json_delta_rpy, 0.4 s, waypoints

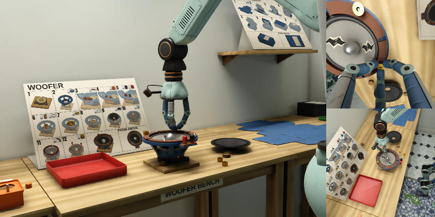R 524 87 113, 1 0 -100, 62 -78 1, 12, tips 0 -14 147, 12 7 147, -12 7 147. Base. Camera -349 746 321, 81 -57 -14, -58 -82 -3

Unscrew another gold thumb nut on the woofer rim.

{"arm": {"rotation": {"roll": 0.1, "pitch": 0.5, "yaw": 44.5}, "grip": 0.00, "thumb": {"thumb_x": 0.0, "thumb_y": 7.3, "thumb_z": -3.4}, "index": {"index_x": -10.0, "index_y": -6.9, "index_z": -6.2}, "middle": {"middle_x": 10.1, "middle_y": -4.3, "middle_z": -6.2}}, "base": {"forward": -0.1, "left": -0.2, "turn_left": 0.0}}
